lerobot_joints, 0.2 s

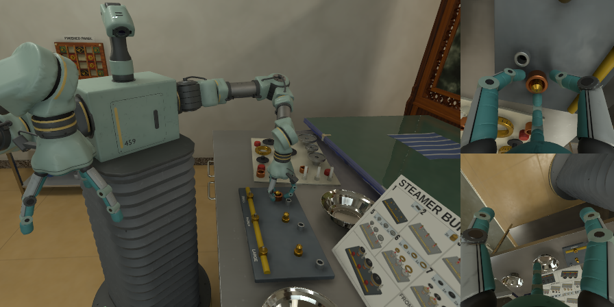R joints 107 56 -74 122 -120 141 108, 367 -264 317, 0 0 -100, 0 100 0, 142, tips 0 -82 147, 71 41 147, -71 41 147. L joints 100 72 -122 121 -123 82 -57, 370 379 42, 0 0 -100, 11 -99 0, 46, tips 0 31 146, 27 -15 146, -27 -15 146. Torso joints 352. Base. Camera 853 -349 641, -64 62 -45, 69 72 2
{"right_j1.pos": 106.7, "right_j2.pos": 55.7, "right_j3.pos": -73.9, "right_j4.pos": 122.1, "right_j5.pos": -119.5, "right_j6.pos": 140.8, "right_j7.pos": 107.6, "right_grip.pos": 100, "right_thumb_x.pos": 0.0, "right_thumb_y.pos": -81.8, "right_thumb_z.pos": 146.7, "right_index_x.pos": 70.7, "right_index_y.pos": 40.8, "right_index_z.pos": 146.7, "right_middle_x.pos": -70.7, "right_middle_y.pos": 40.8, "right_middle_z.pos": 146.7, "left_j1.pos": 99.8, "left_j2.pos": 72.1, "left_j3.pos": -122.1, "left_j4.pos": 121.2, "left_j5.pos": -123.2, "left_j6.pos": 81.6, "left_j7.pos": -56.9, "left_grip.pos": 33, "left_thumb_x.pos": 0.0, "left_thumb_y.pos": 31.1, "left_thumb_z.pos": 145.9, "left_index_x.pos": 27.2, "left_index_y.pos": -15.2, "left_index_z.pos": 146.0, "left_middle_x.pos": -27.3, "left_middle_y.pos": -15.5, "left_middle_z.pos": 146.3, "t1.pos": 352.1, "forward.pos": 0.0, "left.pos": 0.0, "turn_left.pos": 0.0}

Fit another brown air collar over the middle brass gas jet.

{"right_j1.pos": 106.7, "right_j2.pos": 55.7, "right_j3.pos": -73.8, "right_j4.pos": 122.1, "right_j5.pos": -119.5, "right_j6.pos": 140.8, "right_j7.pos": 107.6, "right_grip.pos": 100, "right_thumb_x.pos": 0.0, "right_thumb_y.pos": -81.8, "right_thumb_z.pos": 146.7, "right_index_x.pos": 70.7, "right_index_y.pos": 40.8, "right_index_z.pos": 146.8, "right_middle_x.pos": -70.7, "right_middle_y.pos": 40.8, "right_middle_z.pos": 146.8, "left_j1.pos": 105.9, "left_j2.pos": 76.6, "left_j3.pos": -121.2, "left_j4.pos": 125.0, "left_j5.pos": -122.6, "left_j6.pos": 89.2, "left_j7.pos": -60.7, "left_grip.pos": 34, "left_thumb_x.pos": 0.0, "left_thumb_y.pos": 32.0, "left_thumb_z.pos": 146.9, "left_index_x.pos": 28.1, "left_index_y.pos": -16.2, "left_index_z.pos": 147.0, "left_middle_x.pos": -26.9, "left_middle_y.pos": -15.1, "left_middle_z.pos": 146.3, "t1.pos": 352.2, "forward.pos": 0.1, "left.pos": -0.2, "turn_left.pos": 0.0}
